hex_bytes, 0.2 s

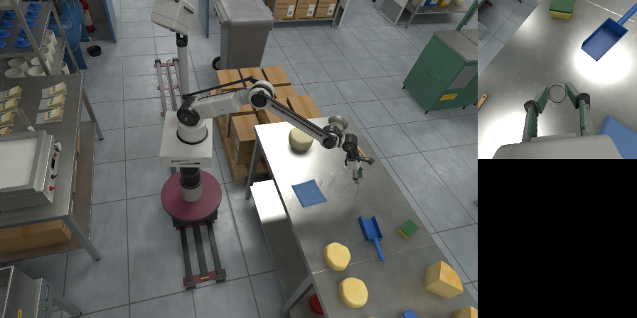R 769 1298 946, 46 84 -29, -53 0 -85, 35. Base. Camera 2308, 7 78 63, 100 -8 0

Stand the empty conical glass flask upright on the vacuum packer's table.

80E8017ED800800800C4F800800800
